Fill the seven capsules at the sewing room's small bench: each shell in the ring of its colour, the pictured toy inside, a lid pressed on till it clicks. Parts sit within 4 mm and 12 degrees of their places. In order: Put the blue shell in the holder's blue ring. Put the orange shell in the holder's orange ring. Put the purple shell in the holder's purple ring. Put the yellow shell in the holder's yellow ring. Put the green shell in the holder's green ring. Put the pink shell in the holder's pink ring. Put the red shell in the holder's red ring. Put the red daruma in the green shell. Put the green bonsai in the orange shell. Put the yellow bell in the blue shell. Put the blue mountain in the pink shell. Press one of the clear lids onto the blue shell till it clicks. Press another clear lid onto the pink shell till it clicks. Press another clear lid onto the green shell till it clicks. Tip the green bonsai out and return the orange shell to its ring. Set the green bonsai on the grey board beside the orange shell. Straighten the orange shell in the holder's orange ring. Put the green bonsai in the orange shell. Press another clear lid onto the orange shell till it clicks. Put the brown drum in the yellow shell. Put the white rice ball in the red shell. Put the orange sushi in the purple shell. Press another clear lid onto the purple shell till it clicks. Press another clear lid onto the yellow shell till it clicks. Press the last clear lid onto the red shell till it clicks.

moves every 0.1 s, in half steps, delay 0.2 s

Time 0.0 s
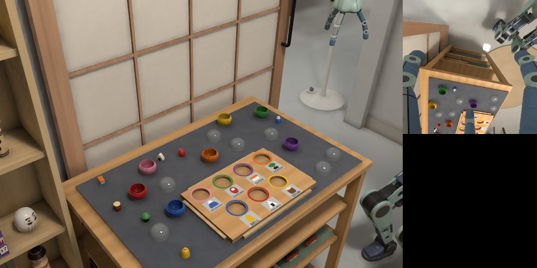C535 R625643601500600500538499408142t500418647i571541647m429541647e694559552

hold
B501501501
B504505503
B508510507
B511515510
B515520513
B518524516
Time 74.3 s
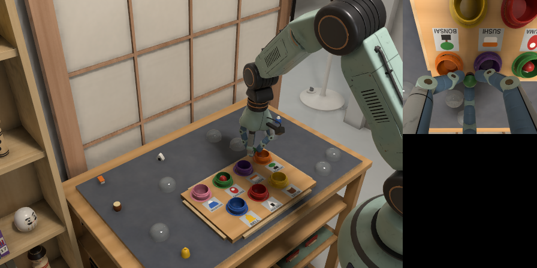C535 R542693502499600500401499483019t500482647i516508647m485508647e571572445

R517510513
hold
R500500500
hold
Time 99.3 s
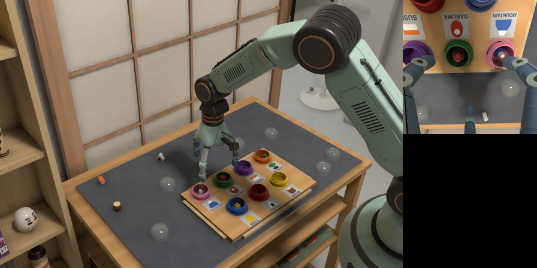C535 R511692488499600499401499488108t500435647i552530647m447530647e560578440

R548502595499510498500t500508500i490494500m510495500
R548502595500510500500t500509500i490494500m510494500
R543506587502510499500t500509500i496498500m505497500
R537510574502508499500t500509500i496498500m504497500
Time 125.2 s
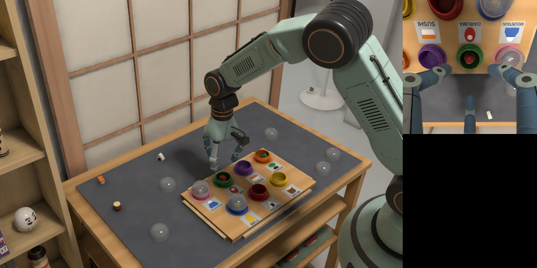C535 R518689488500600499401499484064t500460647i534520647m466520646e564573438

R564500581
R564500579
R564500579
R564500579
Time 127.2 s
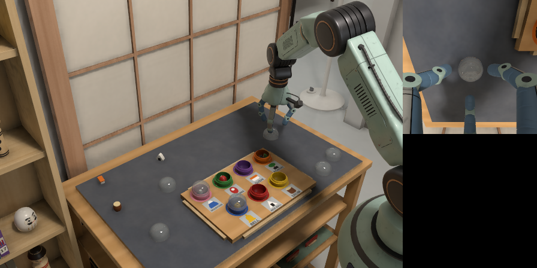C535 R562700543500600500401500484064t500460647i534520647m466520646e579588474

R499534498
R497522499
hold
R500502500
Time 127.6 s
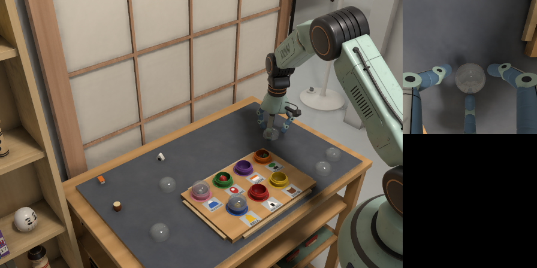C535 R561707543500600500401500484064t500460647i534520647m466520646e578591476

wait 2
Rt500505500i496497500m504498500
hold
Rt500505500i496498500m504498500
Rt500505500i495498500m503498500
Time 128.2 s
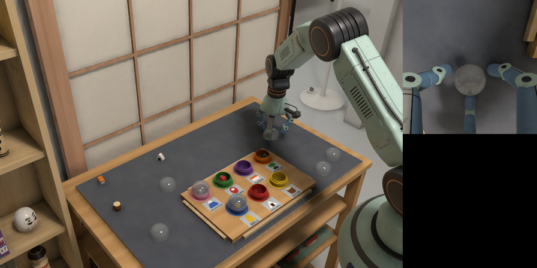C535 R561707543500600500401500484062t500461647i534519647m466520646e578591476

Rt500505500i495498500m503498500
Rt500505500i496498500m503498500
Rt500505500i496497500m503498500
Rt500503499i496497499m503498499
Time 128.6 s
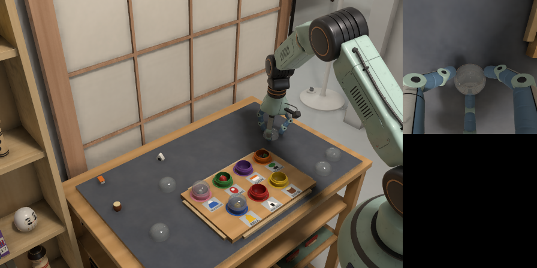C535 R561707543500600500401500484050t500468647i528516647m471517646e578591476

Rt500506497i491494496m508495497
Rt500510496i486492494m514492495
R500494500
R500480500t500510497
R499464498m512493496
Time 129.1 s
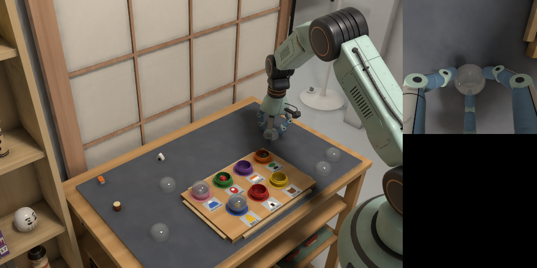C535 R561707543500600500401500484045t500470646i526515646m472516646e578591476

R496448495
R485438480
R471436459
R457450439
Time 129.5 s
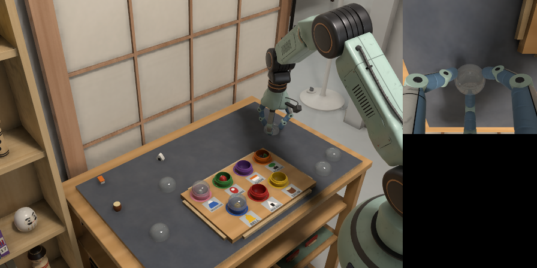C535 R561698542500600500401500484044t500471646i526515646m473516646e579585471

R447472427
R440488419
R439496416
R440500413
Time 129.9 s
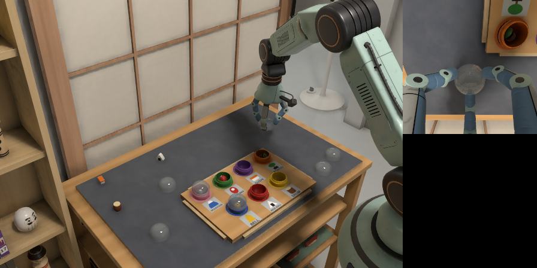C535 R551689528500600500401500484044t500471646i526515646m473516646e575577458

R441502415
R439500416
R439500416
R441502417
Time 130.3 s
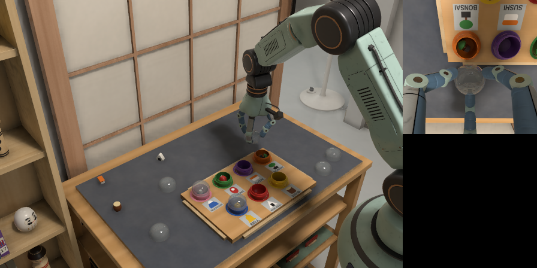C535 R538689510500600500401500484044t500471646i526515646m473516646e570574446

R441502417
R443506422
R451512432
R463518447
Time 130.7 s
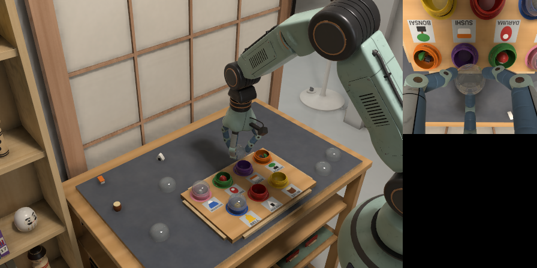C535 R524689491500600500401500484044t500471646i526515646m473516646e566572436

R475524464
R486522479
Ri487494496m512492496
hold
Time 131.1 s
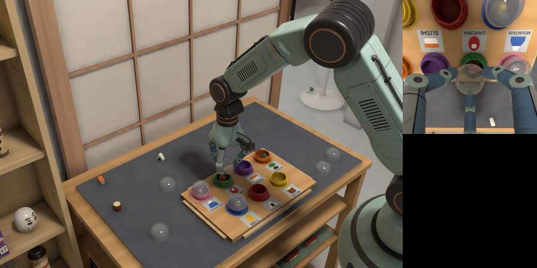C535 R517694481500600500401500484044t500471646i526515646m473516646e562574433

hold
R498500501
R498502501
R500510500500498500500
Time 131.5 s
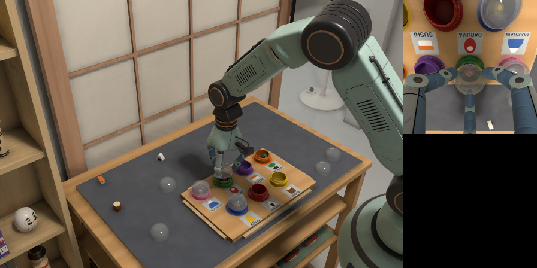C535 R517694481500600500401500484045t500471646i526515646m473516646e562574433

R502518499
R500520500
R500516500
R500512500
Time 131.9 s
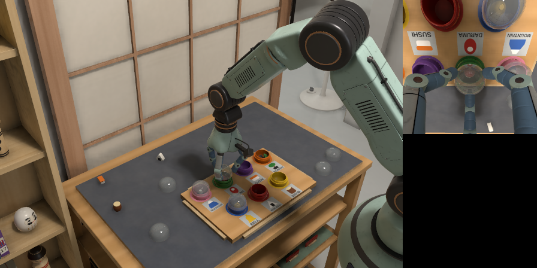C535 R517696481500600500401500483045t500471646i526515646m473516646e561575434

R500508500
R501508502
R501508502
hold
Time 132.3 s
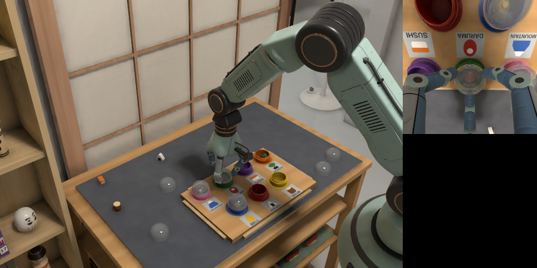C535 R517699481500600500401500483045t500471646i526515646m473516646e560576435

R500506500
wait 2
R500510500t500517493i478487489m522487489
R500512500t500527487i466480479m534480480
R500516500t500530485i464479476m536479477
R500522500
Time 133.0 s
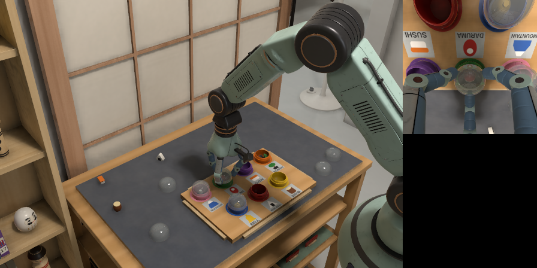C535 R517699481500600500401500483043t500471646i525515646m473515645e560576435

R501526502
R501530502
R500534500
R500536500
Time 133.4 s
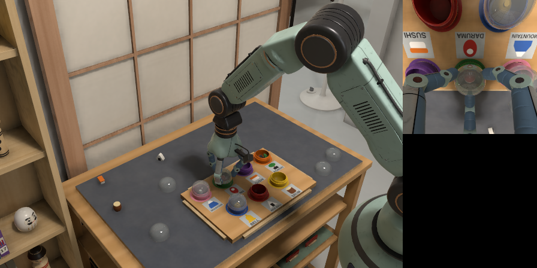C535 R517700481500600500401500483043t500472645i525515645m473515645e559576435

R500536500
hold
R503526501
R503518501
R502514499
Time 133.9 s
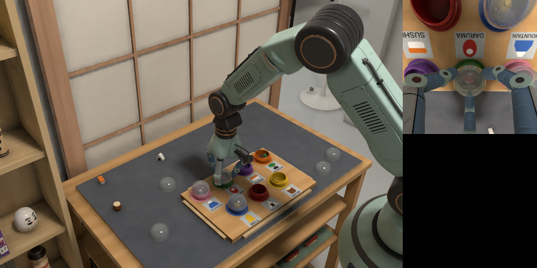C535 R517700481499600501401499483043t500471645i525515645m473515644e559576435

R500512500
R501512502
hold
hold
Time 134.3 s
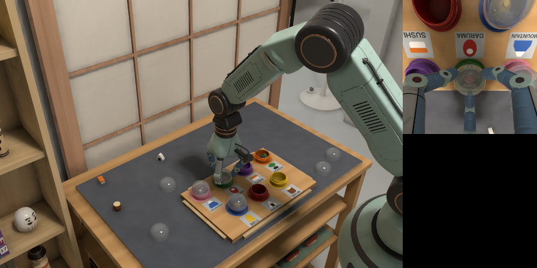C535 R517700481500600500401500483043t500471645i525515645m474515644e559576435

R502508499t500524489i470483483m529483485
R502502499t500519493i476486489m523487490
R501500502t500516495i480488492m519489493
R501494502t500513496i483490493m517490494
R502486499t500512496i484491494m514491495
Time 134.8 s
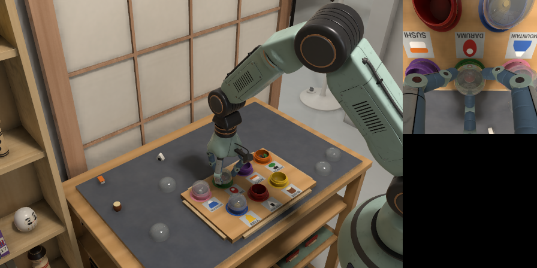C535 R517700481500600500401500483043t500471645i525515645m473516645e560576435

R500482500t500511496i486492494m513492495
R500488500t500510497i487493495m512492496
Rt500509497i488493495m511493496
Ri488494496
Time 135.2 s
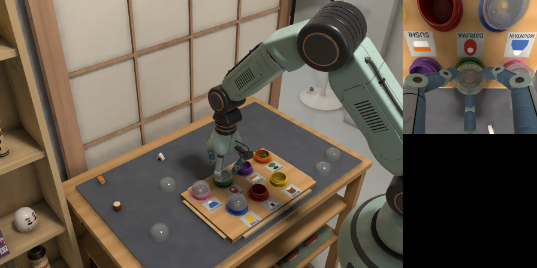C535 R517697481500600500401500483044t500471646i525515646m473516646e561575434

Rt500509497i489494496m511494496
Rt500508498i490495497m509495497
R500506500t500506498i492495497m508495497
R498512501i493496498m506496498
R498514501t500505499
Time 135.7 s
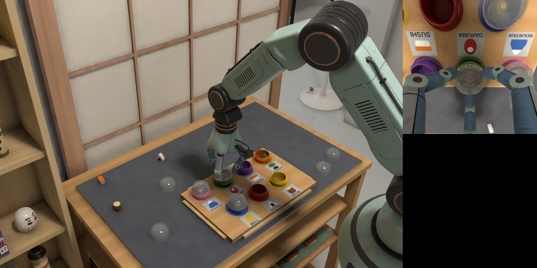C535 R517697481500600500401500483045t500470646i526515646m473516646e561575434

R500512500i494497498m505497499
R500508500t500504499
R500504500i495497498
R500504500
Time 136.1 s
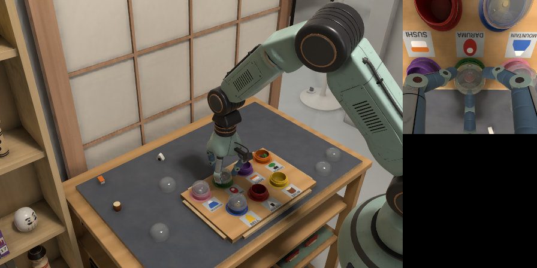C535 R517699481500600500401500483045t500470647i526515646m472516646e560576435

Ri495498499m505497499
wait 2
Rt500502499i498499499m502499499
Rt500499500i500499500m501500500
Rt500498500i502501500m498501500
Rt500496500i503502500m496502500
Rt500492500i507504500m493504500
R500502500t500493500i507504500m493504500
Ri505503500m497502500
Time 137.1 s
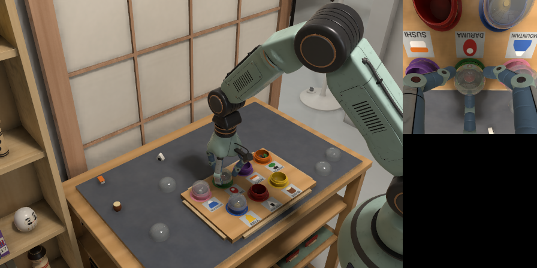C535 R517700481500600500401500483051t500467646i528516646m470517646e559576435

Rt500499500
hold
R500496500
R500492500
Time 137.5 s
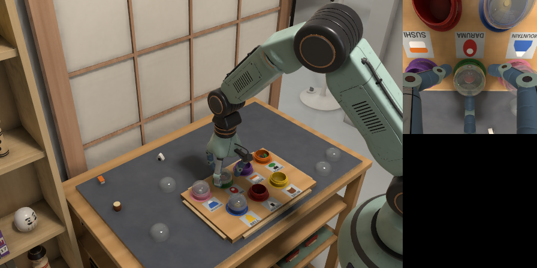C535 R517700481500600500401500483064t500460646i535520646m465520646e559576435

R500486500
R500480500
R500474500
R500468500
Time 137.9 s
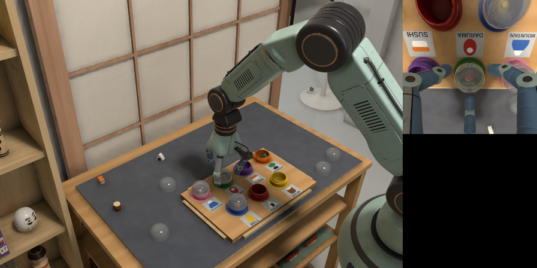C535 R517697481500600500402500483064t500460646i535520646m465520646e561575434

R500460500
R500460500
R500464500
R500476500
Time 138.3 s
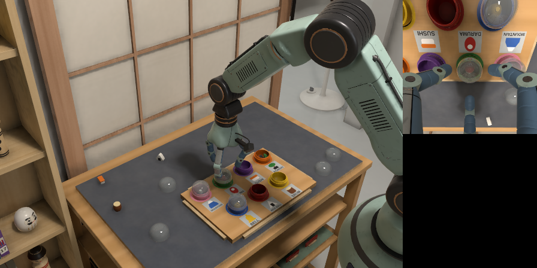C535 R517690481500600500401500483064t500460646i535520646m465520646e563573433

hold
hold
hold
Rt500495500i497498501m496502501
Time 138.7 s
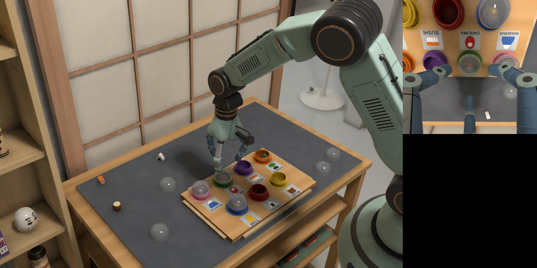C535 R517686481500600500401500483064t500460646i535520646m465520646e565571431

hold
Ri493496498
Ri493496498
Ri493496498
Ri493496498
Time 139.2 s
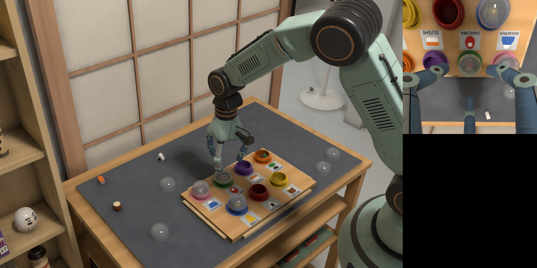C535 R517686481500600500401500483066t500456646i530517646m462522647e565571431

Ri493496498
Ri493496497
Ri493496497
Ri493496497
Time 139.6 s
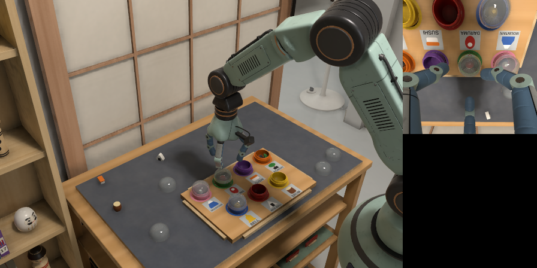C535 R517686481500600500401500483060t500455646i522512643m461522647e565571431

Ri494496497
Ri494496497
Ri497498501
Ri494497496
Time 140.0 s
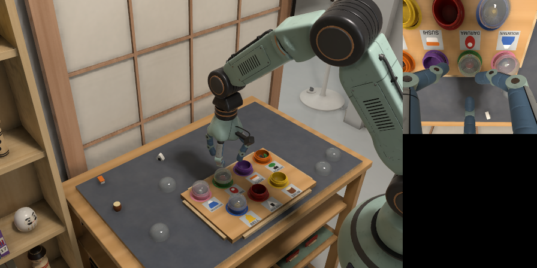C535 R517686481500600500401500483054t500455646i514508640m461522647e565571431

Ri494497496
Ri494497496
Ri494497496
Ri494497496
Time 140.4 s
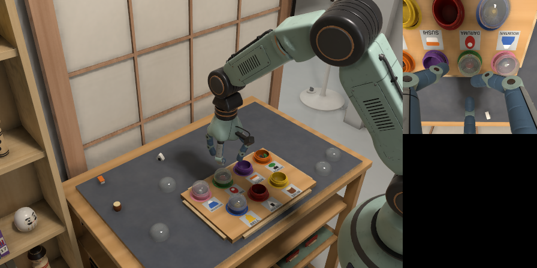C535 R517686481500600500401500483049t500455646i507504636m461522647e565571431

Ri494497495
Ri495497495
Ri495497495
Ri495497495
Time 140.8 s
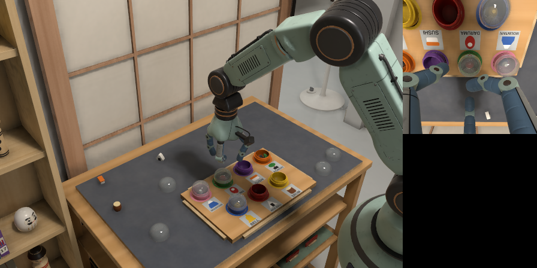C535 R517686481500600500401500483044t500455646i500500631m461522647e565571431

Ri495497495
Ri495497495
Ri496497495
R503500501500502500500i496497495
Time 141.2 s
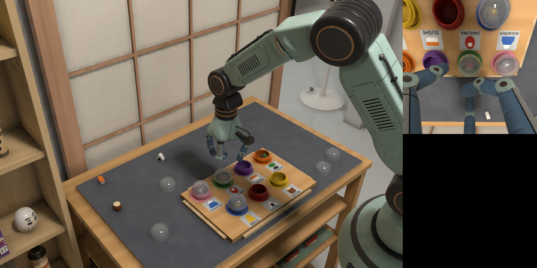C535 R517686481500600500401500483047t500455646i495497626m461522647e565571431

R509500507506514498500i496498494
R516500516509528495500t500501500i496498495
R519500519511534494500t500503499i496498494
R518500521511534494500i496498494
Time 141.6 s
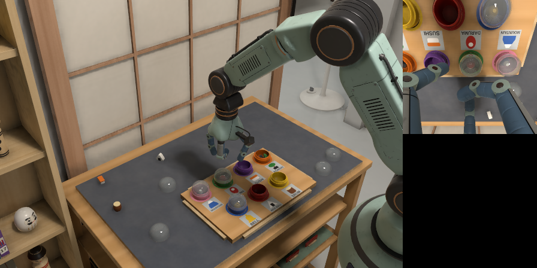C535 R518686482501600502401501490052t500455646i490494619m461522647e566570431

R517500519511534494500t500500499i496498494
R517500517510536492500t500498499
R517500517509536490500t500497499i498499497
R515500518507534491500
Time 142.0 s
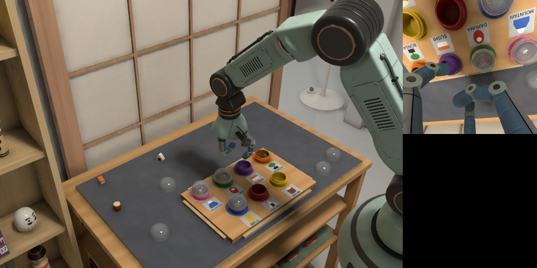C535 R522686486506599508401505513053t500457645i486492613m461522647e566570431

R515500518507534491500
R515500518507534491500
R514502516507534489500
R514500516507534489500
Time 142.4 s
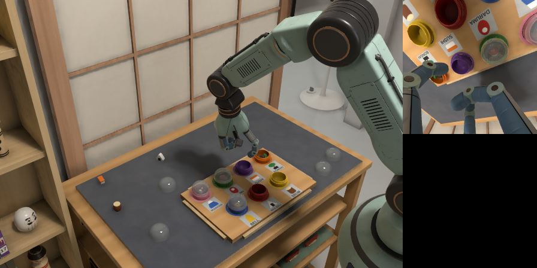C535 R526686490517598512410511542056t500455645i484491610m461522647e563573433

R516500516507534489500
R515500518504534488500
R515502518502534489500
R515502518502534489500
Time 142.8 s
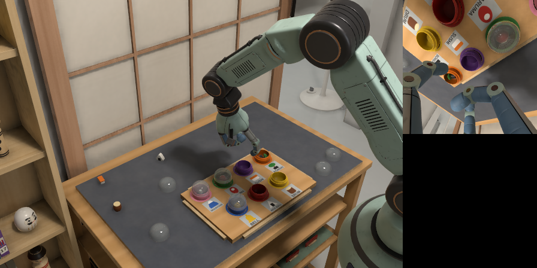C535 R530686494528595510425515565056t500455645i484491610m461522647e561576437

R514502516502534489500
R514500516502534489500
R515500518502534487500
R515502518500534487500
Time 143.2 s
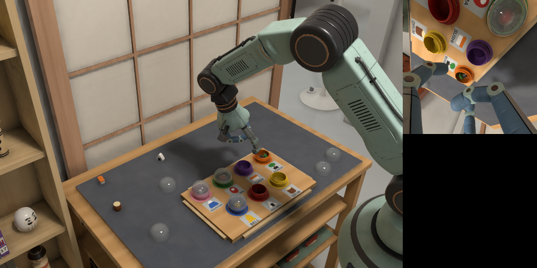C535 R533686497537593504443519580056t500455645i484491610m461522647e559579441

R515502520498534488500
R515502520498534488500
R515502518498534488500
R517504517498532488500
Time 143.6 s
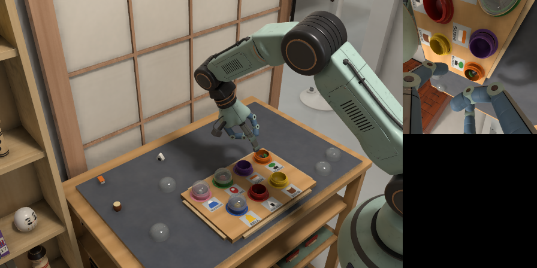C535 R536686501545589493468523592056t500455645i484491610m461522647e556585449

R517504519496534489500
R518504521494534489500
R518506521494534489500
R517506519494534489500
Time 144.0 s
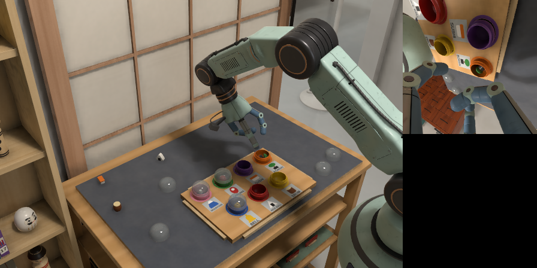C535 R540686505550584477498527596056t500455645i484491610m461522647e556594460

R518508521494534489500
R518512521492534490500
R517518519491534493500
R514520514493532492500
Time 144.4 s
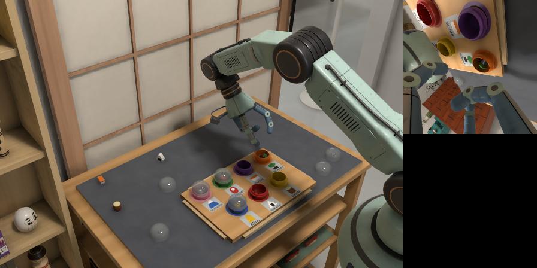C535 R544688509549579463522530593056t500455645i484491610m461522647e557600467

R509514507496520495500
hold
hold
R500518500
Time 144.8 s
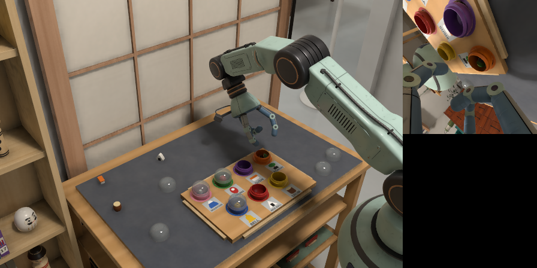C535 R546691512543574449543533584056t500455645i484491610m461522647e560608476

R500540500
R500556500
R500562500
R500550500
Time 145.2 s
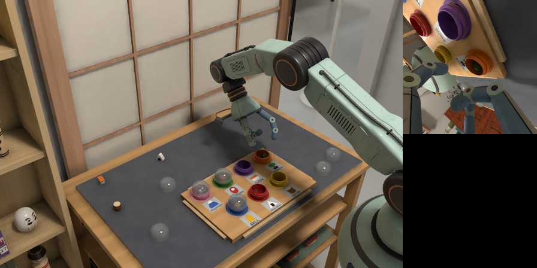C535 R546697511543574449543533584056t500455645i484491610m461522647e559612477

R499534498
R499518498
hold
hold
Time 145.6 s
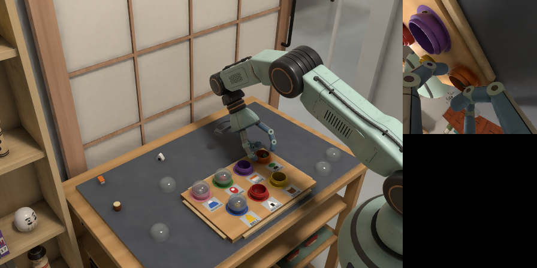C535 R547706511543574448543533584056t500455645i484491610m461522647e558616478

R500500500
Rt500496499m506497500
Rt500507500
Rt500510500
Rt500510500m505497500
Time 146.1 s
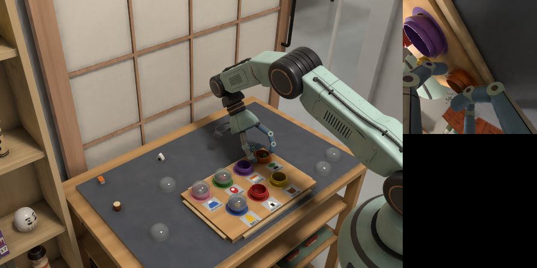C535 R546707511543574449543533584056t500453644i484491610m464521647e558616478

Rt500510499m505497500
Rt500509499m505497500
Rt500510498m506497499
Rt500510498
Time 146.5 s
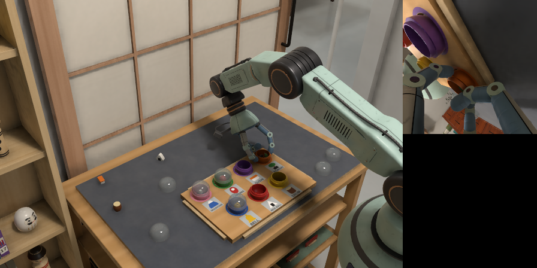C535 R546707511543574449543533584045t500464644i484491610m468518647e558616478

Rt500510498
Rt500510498
Rt500510498
Rt500510498
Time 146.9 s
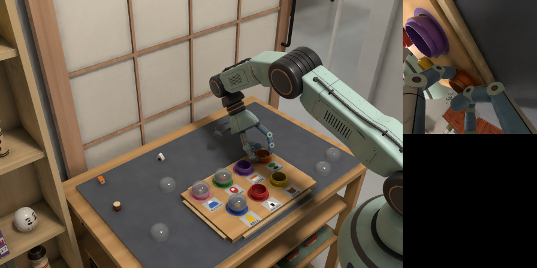C535 R546706511543574449543533584043t500467645i484491610m469519647e557616478

hold
R501500504
R501490504
R503478503
R503464501
R500456500t500506498
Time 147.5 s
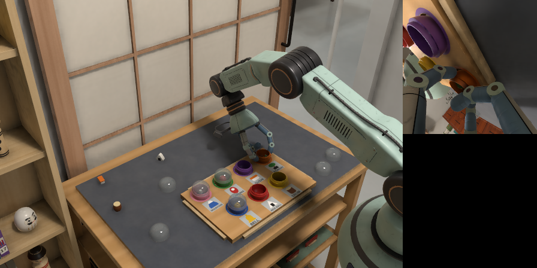C535 R546705511543574449543533584042t500470645i484491610m469521648e558615478

R498456501
R498462501500498500500t500504498m506492498
R489472506505488507500t500504499
R481484511510478511500
